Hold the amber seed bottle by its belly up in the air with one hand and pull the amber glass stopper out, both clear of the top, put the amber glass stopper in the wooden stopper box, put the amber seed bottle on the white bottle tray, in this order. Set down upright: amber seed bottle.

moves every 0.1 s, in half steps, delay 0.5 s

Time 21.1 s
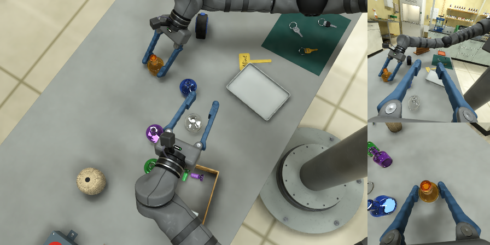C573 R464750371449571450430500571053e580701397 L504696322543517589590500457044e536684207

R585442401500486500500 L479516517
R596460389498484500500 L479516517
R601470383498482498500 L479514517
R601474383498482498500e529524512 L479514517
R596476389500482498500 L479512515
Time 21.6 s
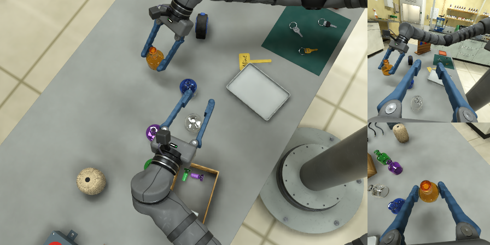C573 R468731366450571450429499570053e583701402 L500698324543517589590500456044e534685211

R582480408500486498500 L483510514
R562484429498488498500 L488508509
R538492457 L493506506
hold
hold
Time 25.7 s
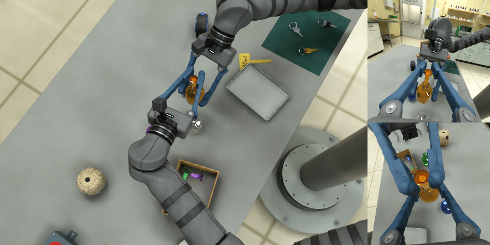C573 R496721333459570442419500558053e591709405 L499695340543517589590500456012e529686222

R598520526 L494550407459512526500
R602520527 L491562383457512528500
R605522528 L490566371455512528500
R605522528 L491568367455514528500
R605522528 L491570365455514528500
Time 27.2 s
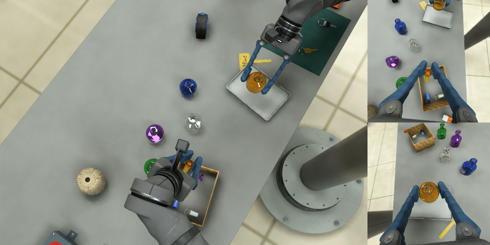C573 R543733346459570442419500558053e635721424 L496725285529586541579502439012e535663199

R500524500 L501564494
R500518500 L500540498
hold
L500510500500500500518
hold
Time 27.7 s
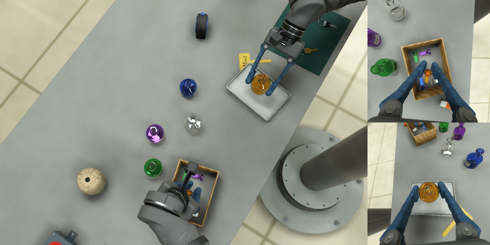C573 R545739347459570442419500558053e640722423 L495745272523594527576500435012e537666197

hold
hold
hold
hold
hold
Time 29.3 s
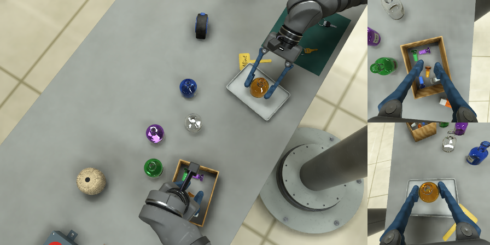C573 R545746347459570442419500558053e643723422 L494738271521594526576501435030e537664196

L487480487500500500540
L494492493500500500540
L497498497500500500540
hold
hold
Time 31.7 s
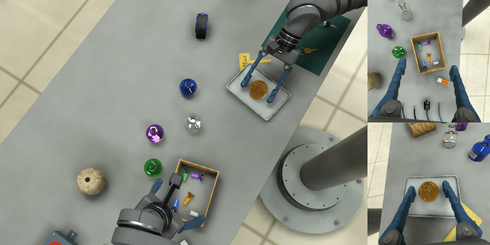C573 R545749347459570442419500558078e644724421 L486721262522594526576500435124e538657194

R526420533e498460537
R515450521
hold
R503490503
hold
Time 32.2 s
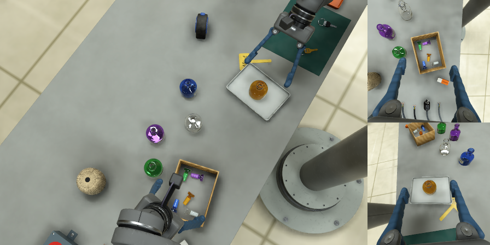C573 R551729356458570443419500559118e645716431 L486721262522594526576500435124e538657194

hold
hold
hold
hold
hold
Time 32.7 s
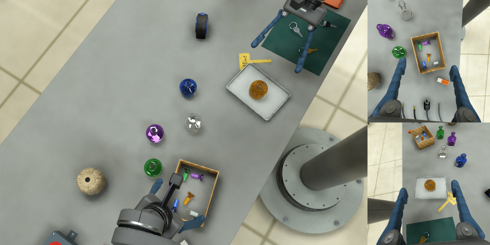C573 R554719360458571443419500559124e645711435 L486721262522594526576500435124e538657194

hold
hold
hold
hold
hold
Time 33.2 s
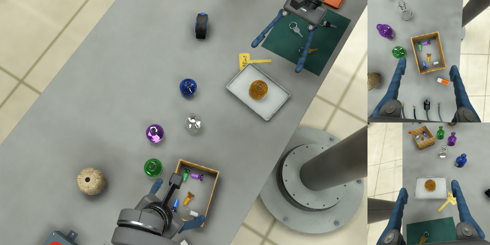C573 R554719360458570443419500558124e645711435 L486721262522594526576500435124e538657194

hold
hold
hold
hold
hold
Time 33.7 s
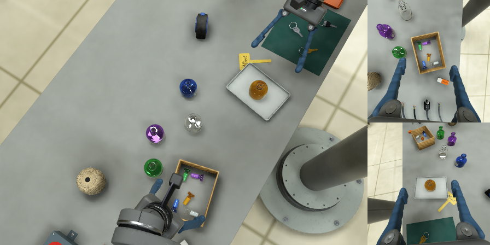C573 R554719360458570443419500558124e645711435 L486721262522594526576500435124e538657194

done
